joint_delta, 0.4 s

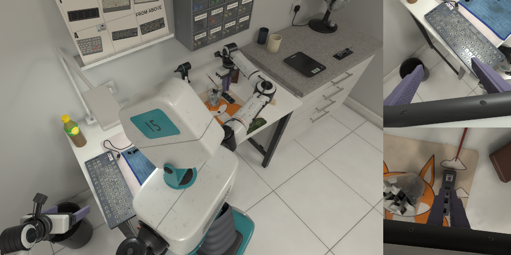R joints 72 98 -68 70 -89 95 -7, 281 -707 51, 0 0 -100, -35 -94 0, 11. L joints 84 91 -58 130 115 -76 -12, 368 256 172, 33 -47 -82, -82 -57 0, 104. Torso joints 195. Base. Camera -165 268 1021, 36 -51 -78, -82 -57 -1

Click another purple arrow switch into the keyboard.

R556627472621527534348489 B500500500
